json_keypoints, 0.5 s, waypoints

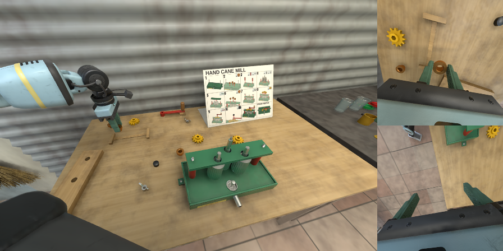R 490 -349 308, -1 -1 -100, 86 51 -1, 110. L 508 437 114, 1 0 -100, -87 -49 -1, 33. Base. Head 17 41. Camera 209 25 474, 72 22 -66, 29 -96 0
{"right": {"points": [491.7, -347.7, 427.8, 434.4, -381.6, 308.7, 546.3, -315.5, 307.0]}, "left": {"points": [507.0, 436.9, 233.6, 485.3, 424.4, 113.3, 531.6, 450.3, 113.9]}, "base": [0.0, 0.0, 0.000], "head": [0.299, 0.719]}

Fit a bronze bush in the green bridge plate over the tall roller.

{"right": {"points": [491.7, -348.1, 428.0, 434.5, -381.9, 308.8, 546.4, -315.7, 307.2]}, "left": {"points": [505.4, 245.5, 289.0, 496.9, 241.1, 168.9, 515.1, 251.1, 169.1]}}
